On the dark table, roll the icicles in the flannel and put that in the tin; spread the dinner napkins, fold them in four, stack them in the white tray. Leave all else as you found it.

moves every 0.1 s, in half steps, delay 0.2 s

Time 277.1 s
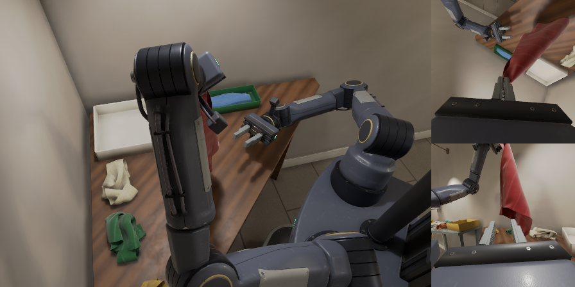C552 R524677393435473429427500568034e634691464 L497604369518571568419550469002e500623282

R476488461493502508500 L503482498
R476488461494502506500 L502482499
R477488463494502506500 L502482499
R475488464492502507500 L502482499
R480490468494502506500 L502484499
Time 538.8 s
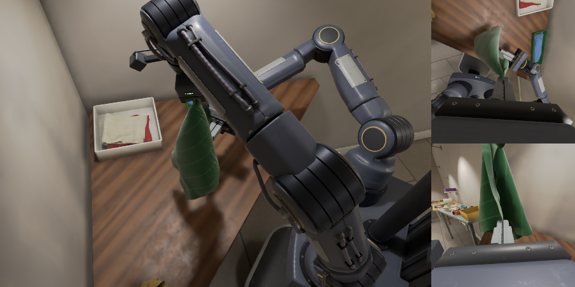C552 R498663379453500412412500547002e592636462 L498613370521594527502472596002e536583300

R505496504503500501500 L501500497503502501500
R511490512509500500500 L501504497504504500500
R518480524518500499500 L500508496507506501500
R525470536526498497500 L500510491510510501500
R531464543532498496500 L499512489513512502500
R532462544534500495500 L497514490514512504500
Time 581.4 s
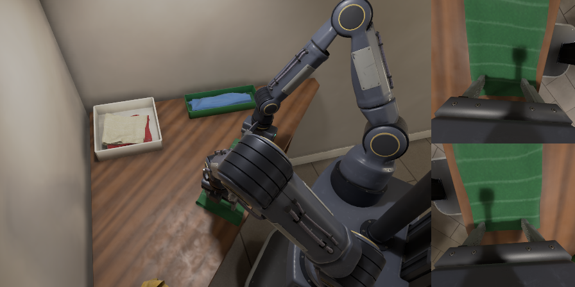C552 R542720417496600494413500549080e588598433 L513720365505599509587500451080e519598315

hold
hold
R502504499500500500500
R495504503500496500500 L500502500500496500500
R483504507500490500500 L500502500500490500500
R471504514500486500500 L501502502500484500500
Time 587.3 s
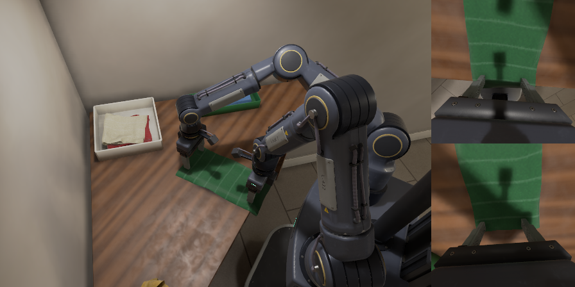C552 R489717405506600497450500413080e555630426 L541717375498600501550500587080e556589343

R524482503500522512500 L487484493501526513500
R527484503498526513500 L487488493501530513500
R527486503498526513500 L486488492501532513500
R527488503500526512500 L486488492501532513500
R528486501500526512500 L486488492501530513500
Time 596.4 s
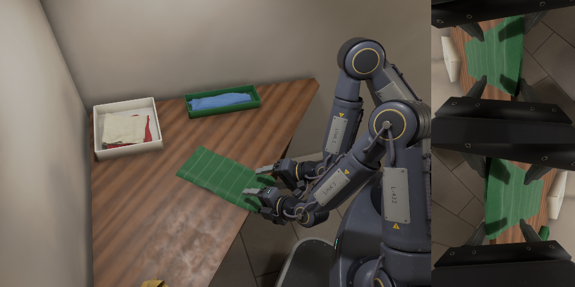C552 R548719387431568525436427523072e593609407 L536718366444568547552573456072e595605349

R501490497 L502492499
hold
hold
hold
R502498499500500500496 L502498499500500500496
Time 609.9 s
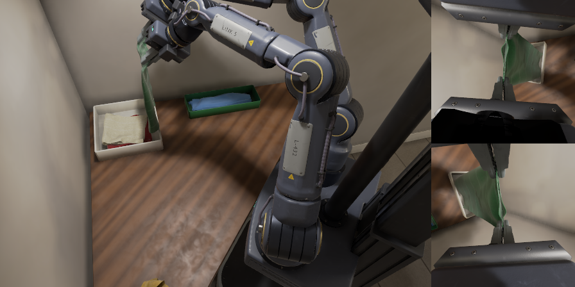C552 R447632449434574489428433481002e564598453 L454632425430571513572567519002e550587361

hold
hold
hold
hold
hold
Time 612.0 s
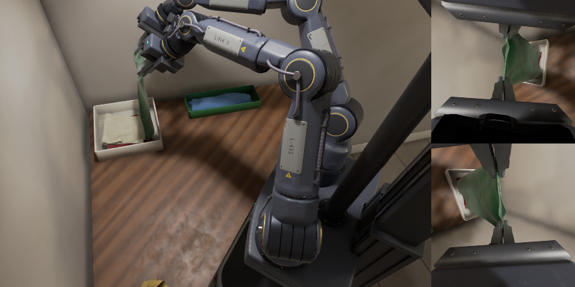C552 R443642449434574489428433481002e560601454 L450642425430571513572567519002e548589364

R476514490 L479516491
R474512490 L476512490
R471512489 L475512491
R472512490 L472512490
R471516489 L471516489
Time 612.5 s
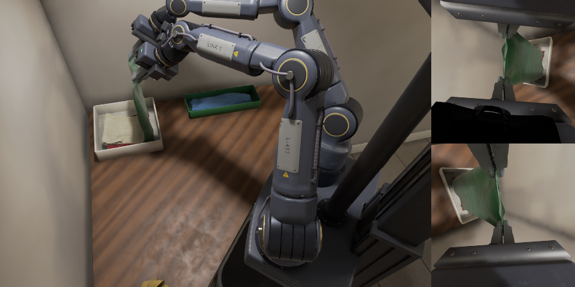C552 R437647448434574489428433481002e554605453 L444647423430571513572567519002e543591365

R471518489499500503500 L471518489499500503500
R471518489500500504500 L471520489500500504500
R472520490500502504500 L474520490500500504500
R474522490500500504500 L474520490500500504500
R472522490498500505500 L472522490500500504500
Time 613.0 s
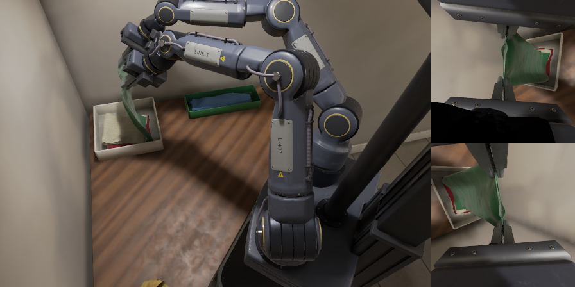C552 R429652445432573489430432481002e546610451 L436653421429569513570568519002e538593368

R472524490498500505500 L474524490497500504500
R475524491 L474524490497500504500
R477524492500500504500 L475524491500500504500
R476526490498500505500 L474524490500500504500
R476524490498500505500 L476522490498500505500
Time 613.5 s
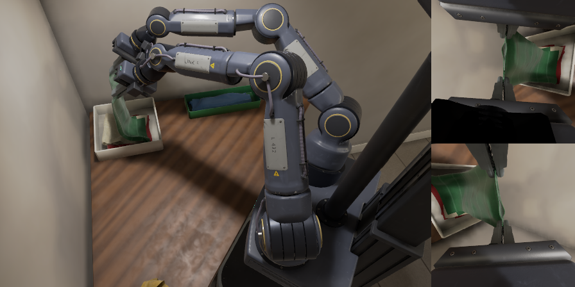C552 R421659444430570488432429482002e541615450 L429659419427567512568571518002e534596370

R476522490500500504500 L476524490498500505500
R477524492500500504500 L477524492500500504500
R477522492498500505500 L477522492500500504500
R479522491498500505500 L479522491498500505500
R482522492 L479522491
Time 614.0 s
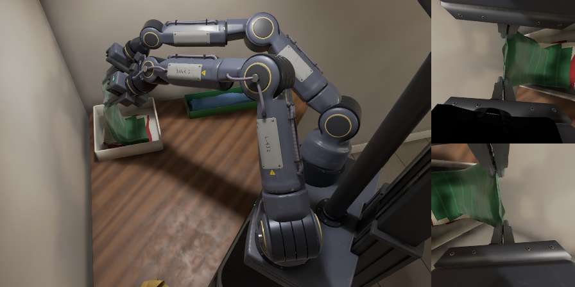C552 R415666442427567488435426482002e536621449 L421666417424564511565574518002e530601374

R483520494500502504500 L479522491500500504500
R484518495500502504500 L483518494
R493510495499500503500 L493508495499500503500
hold
hold
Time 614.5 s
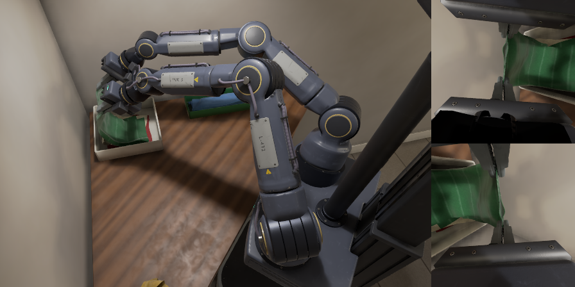C552 R409673440424564487438424483002e531628447 L415673415422561511562576517002e526606377

hold
hold
R500498500
R501496502
hold
hold
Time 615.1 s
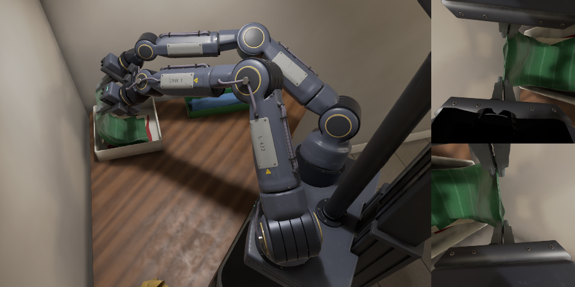C552 R408673440424564487438423483002e531628447 L415673415421561511562577517002e527606378

hold
hold
R497510499 L496510497
R495520498 L492520498
R492528498 L491526500
R495528498 L496528500
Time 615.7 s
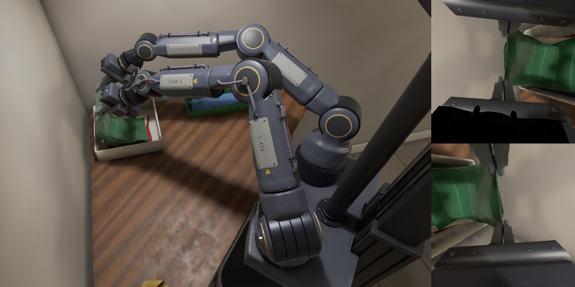C552 R408675440424564487438423484002e530630447 L414675415421561511562577517002e525607378

R503528501502500499500 L504530500501500497500
R514526504501500497500 L514528501
R521526504501500497500 L523526503501500497500
R523526503502500495500 L524524505503500496500
R523524503502500495500 L524524505502500495500
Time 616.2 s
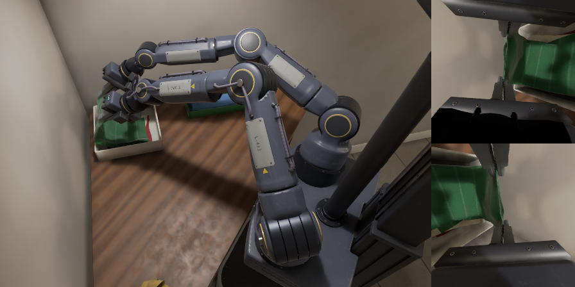C552 R408682441425565487437424483002e530632448 L415683416422562511563576517002e525610380

R524526505502500495500 L525526504502500495500
R524526505502500495500 L526524506502500495500
R523524503502500495500 L525524504502500495500
R525524504502500495500 L525526504502500495500
R524524505502500495500 L525524504502500495500
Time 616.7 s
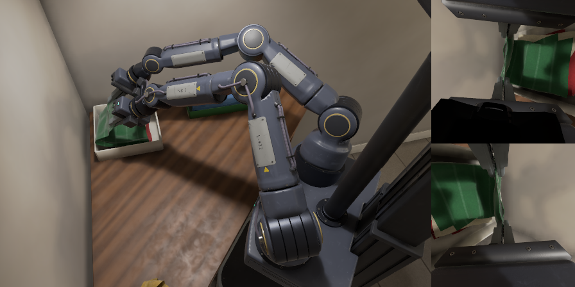C552 R414690442429569488433428482002e533631451 L421690418425566512567572518002e527612382

R523524503503500494500 L524522505502500492500
R522522502504500491500 L523522503502500492500
R521522504503500489500 L522522502503500489500
R520522503503500489500 L522522502503500489500
R520522503503500489500 L520522503505500488500
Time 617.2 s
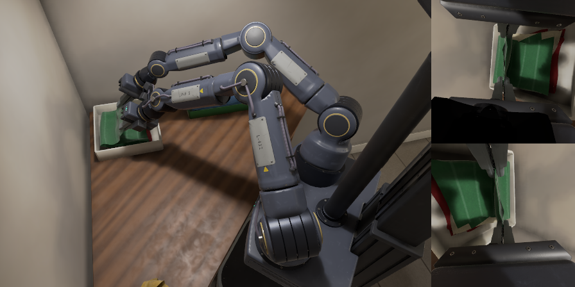C552 R420697444434574489428433481002e534630453 L428697420430570513571567519002e528612383

R521520504505500488500 L521522504505500488500
R520520503503500489500 L521520504503500489500
R517518502501500490500 L520516503501500490500
R515516503502500492500 L517514502502500492500
R515514503504500491500 L515516503502500492500
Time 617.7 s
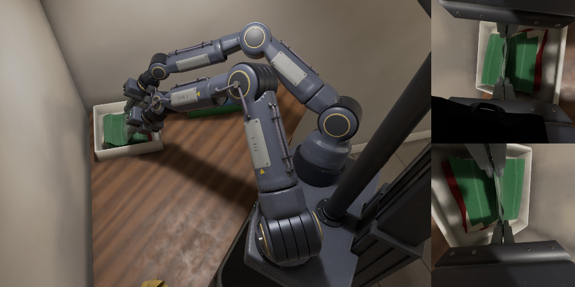C552 R426703446442581491421442479002e534630452 L434704421439577515579558522002e524611380

R517514502504500491500 L517516502502500492500
R515514503503500494500 L517514502502500492500
R515514503502500495500 L514512501503500494500
R513512502502500495500 L513512502503502494500e494504501
R509508500502500495500 L509508500e497504502
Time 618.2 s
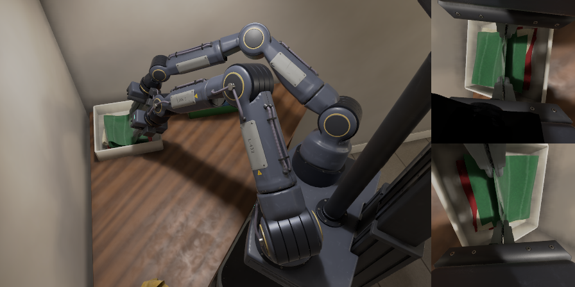C552 R429707447448585493418448478002e534630452 L437708422444581517582552523002e522610379

Le498504501
L503498498
hold
R502496499500500500513 L502498499500498500513
hold
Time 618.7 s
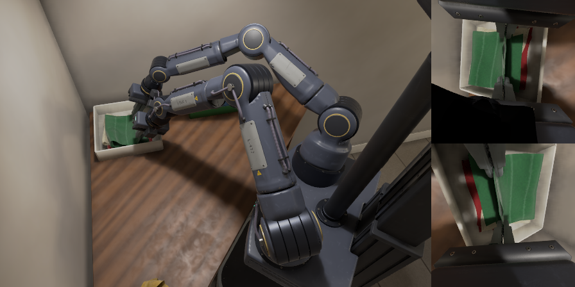C552 R431709447450587494416450477002e534630452 L439709422446582518584550522002e522611379

L501498497500500500500
hold
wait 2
L502498499
R504500500503502498500 L505500502503502498500
R509502500509504495500 L510502501508504493500
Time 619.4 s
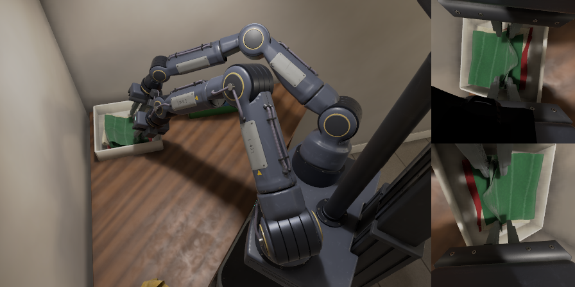C552 R431709447450587494416450477015e534630452 L439709422446582517583550523015e522611380

R513500499508502489500 L513502499509502488500
R514498501508500482500 L514500501508500482500
R515500503508500477500 L518498504505500476500
R515498503507500476500 L518496504507500476500
R515494503506500478500 L515494503508500477500
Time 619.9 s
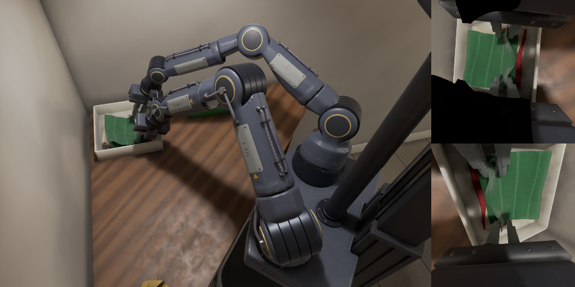C552 R434709448460592500411461476015e531629447 L442710423455586523589539524015e514607372

R514488501505500481500 L513488502505500481500
R514484501505500484500 L513482502503500485500
R512478500503500489500 L513476502503500489500
R509470500502500495500 L509470500503502494500
R507462501 L506464499
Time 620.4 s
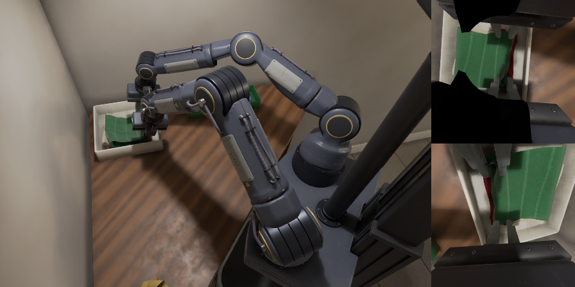C552 R437707449477597505406479474015e527630442 L445707424472592527594521526015e507604365

R504458500 L502458499500500500500
R503458498 L502458499
R503456498 L502458499499500503500
R504458500499500503500 L504460500
R504464500 L504464500
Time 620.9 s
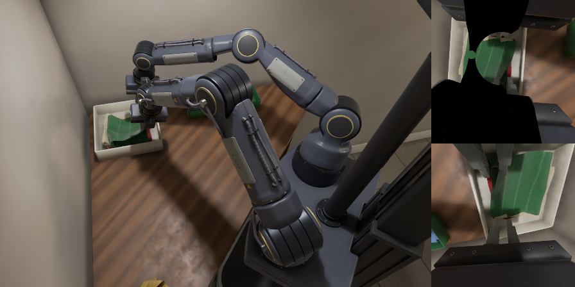C552 R438697449478598505405480474015e528626441 L446697424473592528595520526015e509599361

R503470501 L502470499
R502482499 L500480500
hold
hold
hold
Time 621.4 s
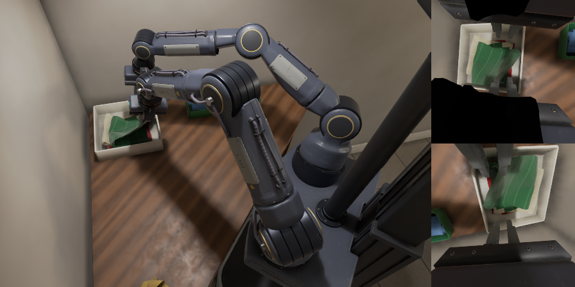C552 R438689449477597505406479474015e530623441 L446689424472592528595520526015e511597359

hold
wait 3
R506500499498502505513
R510502497493502513500
R515502498488504520500
R520504498487504526500e554474552
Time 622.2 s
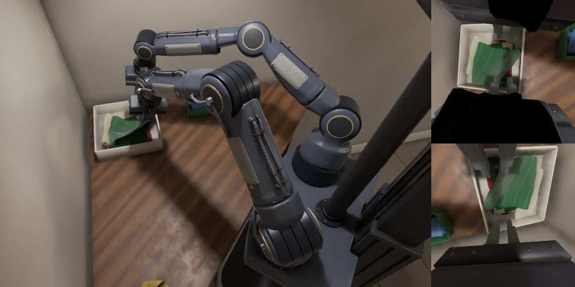C552 R439690449475597504406476475015e531622442 L446690424473592528595520525015e511597359

R521504497486504528500
R522506495484506529500
R522506495483506530500 L502500499
R522504495483504530500
R519506494484504529500 L502498499
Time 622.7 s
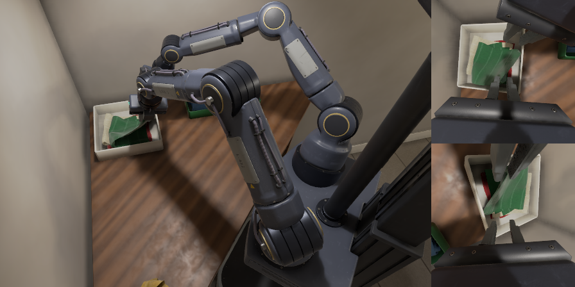C552 R444692448451587493414451484028e545614454 L446690425473592528595520525015e511597360

R518506492484506529500
R517504490483508528500
R517504489482508526500
R515504485478512519500
R515506482476518514500
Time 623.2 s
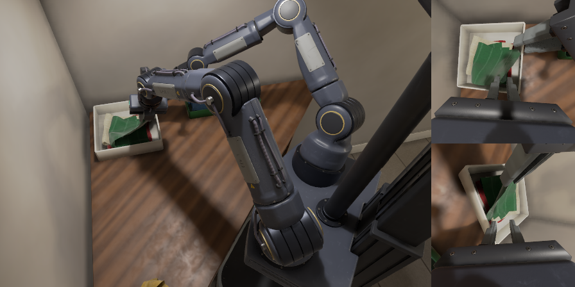C552 R450693446427567484432426500028e560615465 L446690425472592528595520525015e511597360

R512504477475520509500
R511504475475520509500
R511504475474520510500
R511504475474518510500
R510504474475518509500
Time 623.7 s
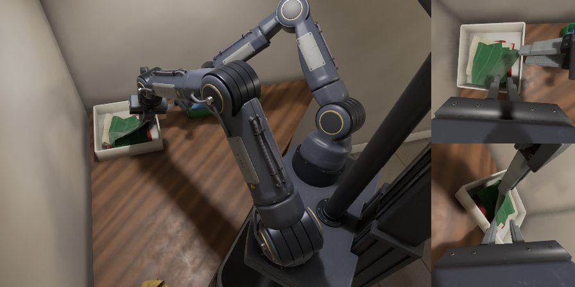C552 R453695442418555483442423528028e561614466 L446690425472592528595521525015e511597360

R510504476477518508500
R508504482481514506500
R505502488489510504500
R502500492495504503500
hold
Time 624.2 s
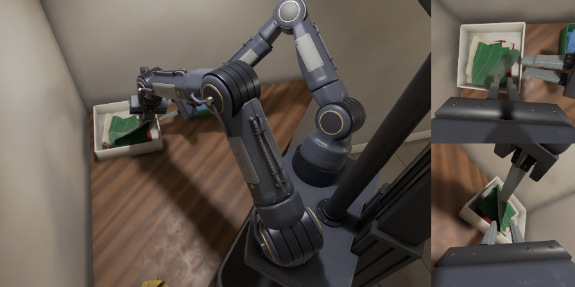C552 R455697436412545486454428552028e560616466 L446690425472592528595521525015e511597360

R502498499500500500500
hold
R499498498
R492502498
R485508494
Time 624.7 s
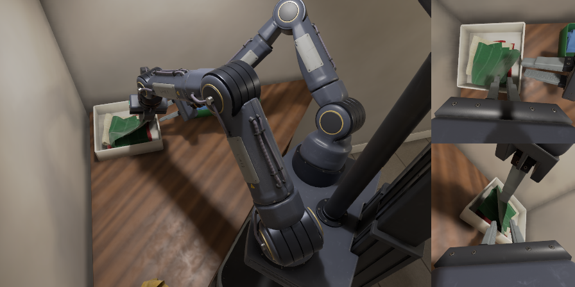C552 R455697436412545486455428553028e559616466 L446690425472592528595521525015e511597360

R481510495
R479510496
R481510495
R480510493
R479508496
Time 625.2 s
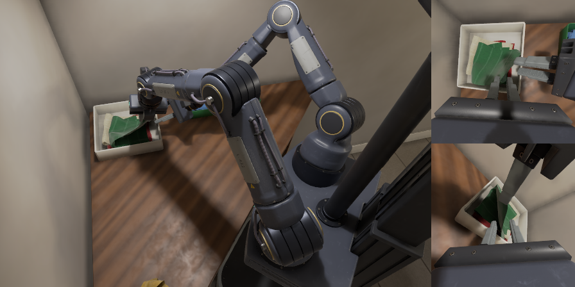C552 R450699435412545486455428553028e556619466 L446690425472592528595521525015e511597360

R479510496
R481510495
R481508495
R482510496
R483508498
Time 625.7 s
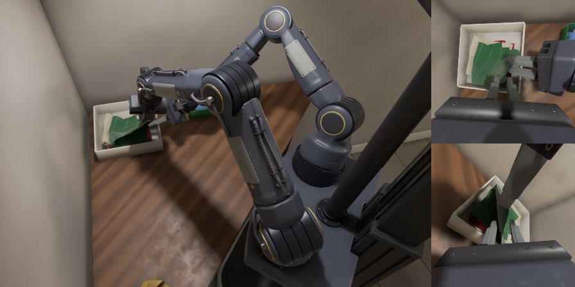C552 R444702434412545486455428553028e550623464 L446690425472592528595521525015e511597360

R489504497
hold
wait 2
R502498499500500500496
hold
hold
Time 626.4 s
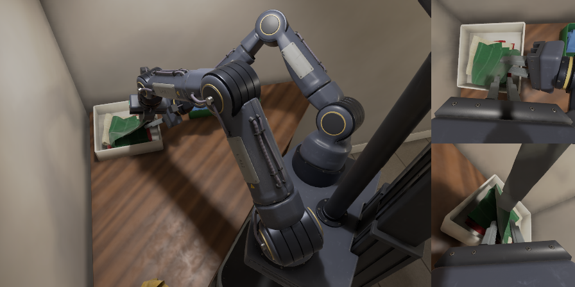C552 R441704434412545486455428553028e547625463 L446690425472592528595521525015e511597360

hold
hold
R501498497500500500496
hold
R502498499500500500496
R502498499
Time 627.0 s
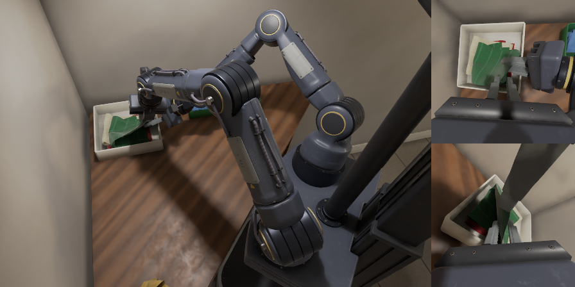C552 R441704434412545486455428554020e547625463 L446690425472592528595521525015e511597360

R501498497501500502496
R501498497
R502498499500500500497
R502498499
R501498497500500500497
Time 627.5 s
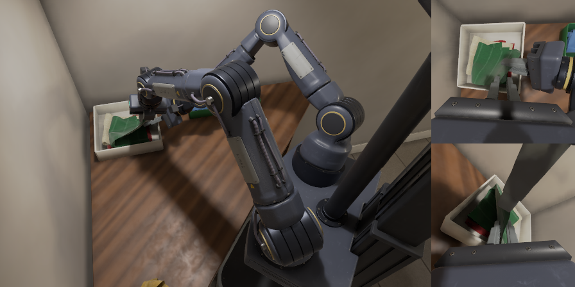C552 R441704434411544486456428553009e548625463 L446690425472592528595520525015e511597360

hold
R502498499500500500497
hold
hold
R501498497500500500505
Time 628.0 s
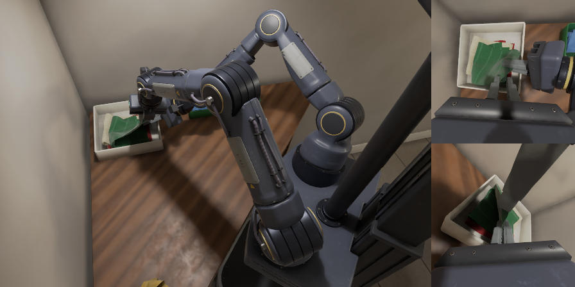C552 R441704434412545486456428554002e548625463 L446690425472592528595520525015e511597360

hold
hold
hold
hold
hold
L502498499500500500519
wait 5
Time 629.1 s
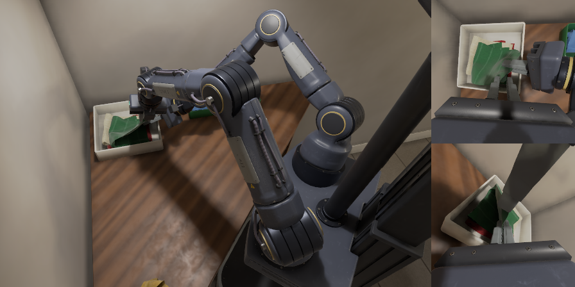C552 R441704434412545486455428554002e548625463 L446690425473592528595520525015e511597360

hold
hold
L501498497
hold
R500498500 L502492495
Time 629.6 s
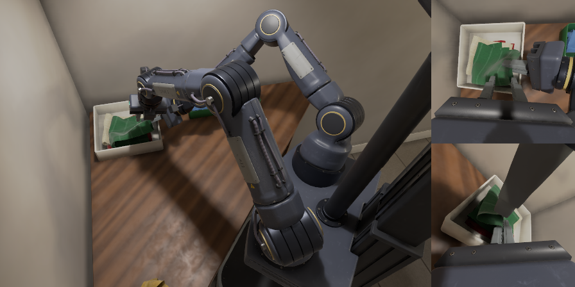C552 R441704434412545486455428554002e548625463 L446690425473592528595520525034e511597360

R499496498 L502480492502500499500
R497494499 L502470487505500497500
R497492499 L501466486507500496500
R495490498506498499500 L502464483505502497500
R491486496515496498500 L504466479505502497500
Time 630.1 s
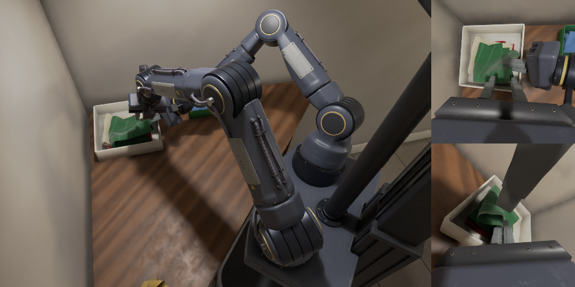C552 R441703434412545486455428554002e547625463 L447685423474592530595519526034e511594355

R486480496521496497500 L504464475506500494500
R483476498528496496500 L505462472508500493500
R481474499532494496500 L508460468508500493500
R482474496532492496500 L507458467506500494500
R482474496529494495500 L507464471506502494500
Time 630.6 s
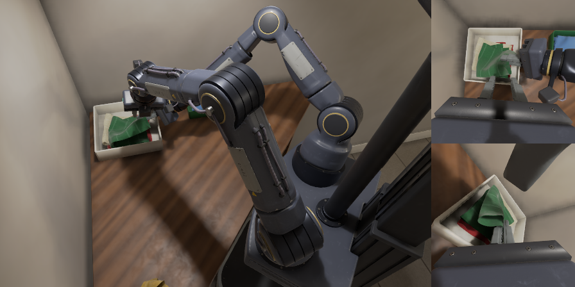C552 R437699433413549491452421537002e542615451 L448675417478591536596513526034e511588344

R479474496527494494500 L507472476503500494500
R477476497525494495500 L506478478502500495500
R477478497525494495500 L505480481503500496500
R476478495524494494500 L507480480503500496500
R478478494524496494500 L507480480502500495500
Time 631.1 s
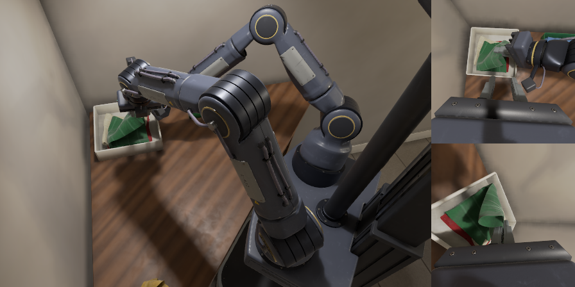C552 R432693433416554498447417515002e538608438 L449668410483590540596507526034e511585337

R479478496525496495500 L507482480502500495500
R477476497525494495500 L507482480503500496500
R480480497522494495500 L506484483503500496500
R485484497518496495500 L506484485503500496500
R492490498511498499500 L504490491
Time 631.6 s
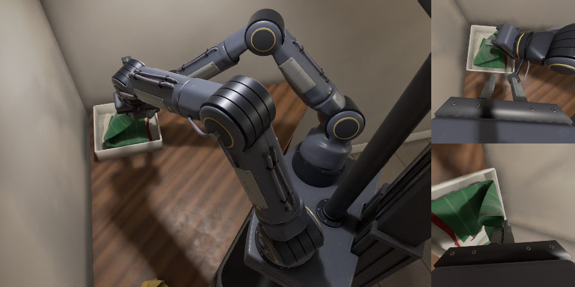C552 R425687432419558507442419493002e534604422 L450663405487590542596502526034e512583330

R499494498
hold
hold
hold
hold
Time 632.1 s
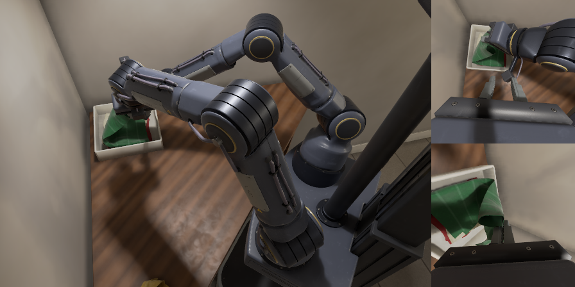C552 R422685431419558510441421484002e533604417 L451661403488590543596500526034e513582328

hold
R503492501502500492500 L501496497505500502510
R506484503504498486500 L500494496512500505500
R511476503504498479500 L497492490519502510500
R515470503505498472500 L494490490525502511500
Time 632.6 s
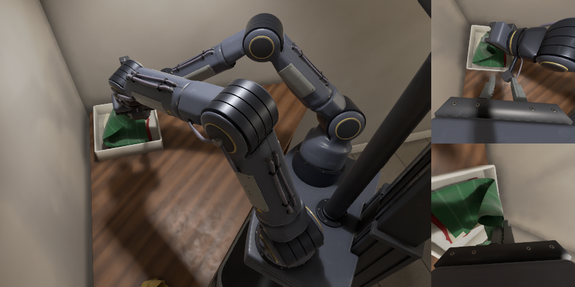C552 R422685431421560511439423484002e533604417 L450661403488589544596500526034e513582327

R515464503507498467500e501496490 L492490490529500511500
R516466505507498467500 L491490491530500513500
R518468504505498468500 L490490494526502513500
R523468508505498468500 L490490499522502511500
R524468510506498465500 L490490503519502510500
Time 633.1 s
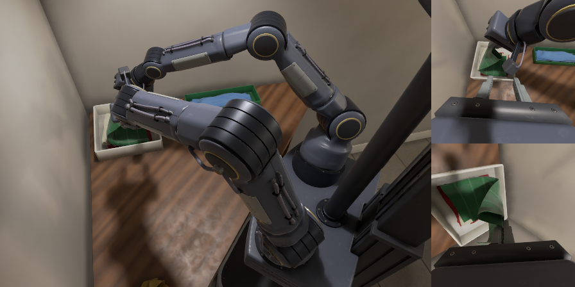C552 R426677433439578513421442479002e534602416 L448659400480574564596504526044e512581315

R524468507506500465500 L490490506517500511500
R524468507506500465500 L490492508517500511500
R524470507505498468500 L490494508517502509500
R519478505503498476500 L491496505513502507500
R515484503502500483500 L495494503509502504500
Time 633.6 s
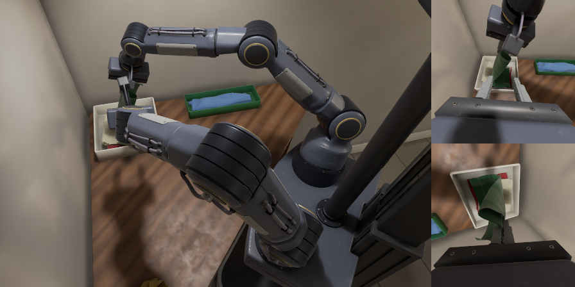C552 R431668435467593517407471475002e529609415 L445656401473559576596509526044e508584307

hold
hold
hold
hold
hold
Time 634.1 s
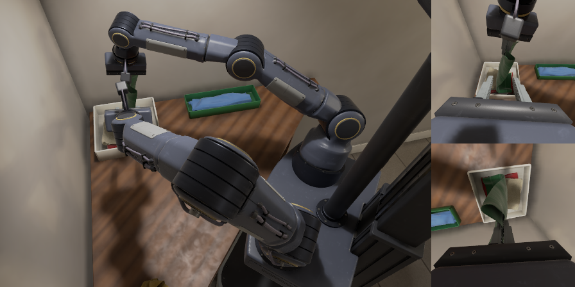C552 R434664435479596518405484474002e523617414 L443656402473553581596510526044e505586304

R505500502 L504498503
hold
hold
hold
hold
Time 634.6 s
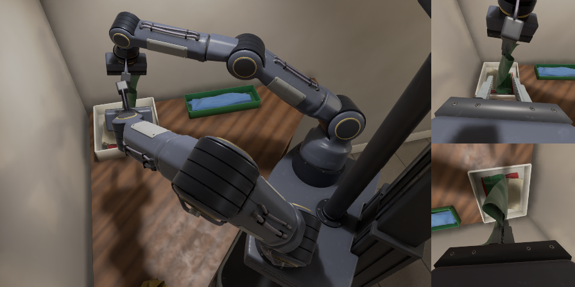C552 R434665436479596518405484474002e524617414 L443656402473553581596510526044e505586304

hold
hold
hold
hold
hold
